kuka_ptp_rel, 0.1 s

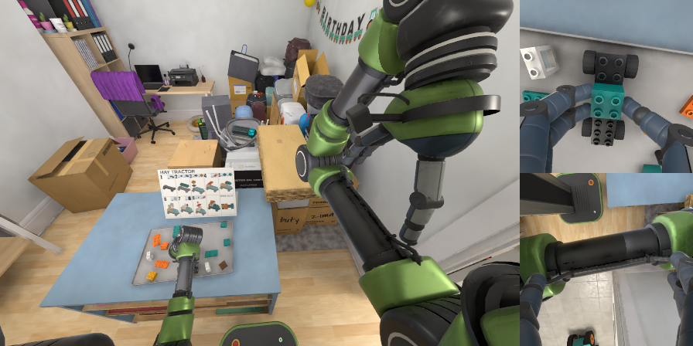R joints -5 79 127 -3 115 2, 275 -199 1501, 0 0 -100, 100 0 0, 126, tips 0 -75 146, 12 74 147, -12 74 147. L joints 2 -3 100 -39 -97 -92, 436 299 838, 0 -3 -100, -9 100 -3, 26, tips 0 22 144, 12 -21 146, -12 -21 146. Torso joints 694. Base. Camera 115 -7 1703, 71 -6 -70, -8 -100 0

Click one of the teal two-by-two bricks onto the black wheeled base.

L: PTP_REL {A1 -0.07, A2 -0.04, A3 -0.29, A4 0.02, A5 0.21, A6 0.26}
L: GRIP(10.7)
